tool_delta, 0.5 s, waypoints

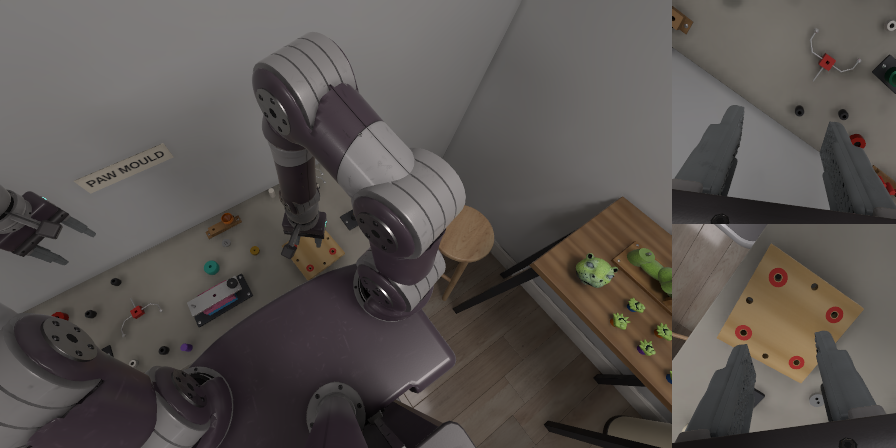R -72 712 304, -1 100 0, -99 -1 13, 46. L -529 551 225, 0 100 1, -49 1 -87, 58. Base. Camera 888, 0 90 44, 100 0 0

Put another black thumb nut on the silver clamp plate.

R399345467502500430500 L500500500 B500500500
